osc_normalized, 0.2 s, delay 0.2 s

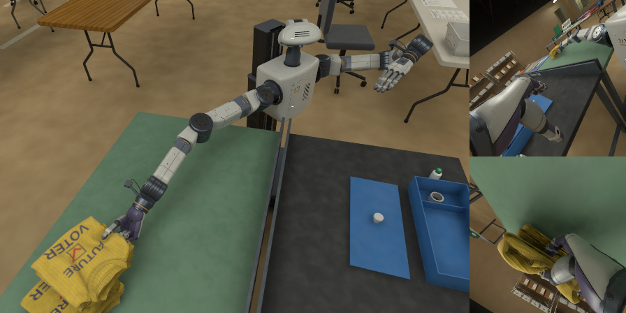R 229 -1073 892, 25 -93 28, 8 -27 -96, 31, tips 15 30 124, 24 76 126, 7 76 125, -10 42 59, -22 40 53. L 450 121 1048, 0 -39 -92, 3 92 -39, 96, tips 15 12 123, 21 -105 124, 4 -106 125, -13 -107 122, -27 -101 104. Camera 872 -1085 1769, -53 46 -71, 66 75 0

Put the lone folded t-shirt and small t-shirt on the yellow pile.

[0.002, -0.008, -0.007, 0.000, 0.000, 0.000, 0.67, 0.000, 0.000, 0.000, 0.000, 0.000, 0.000, 0.000, 0.000, 0.000, 0.000, 0.000, 0.000, 0.000, 0.000, 0.000, 0.000, 0.000, 0.000, 0.000, 0.000, 0.000, -1.00, 0.000, 0.000, 0.000, 0.000, 0.000, 0.000, 0.000, 0.000, 0.000, 0.000, 0.000, 0.000, 0.000, 0.000, 0.000]
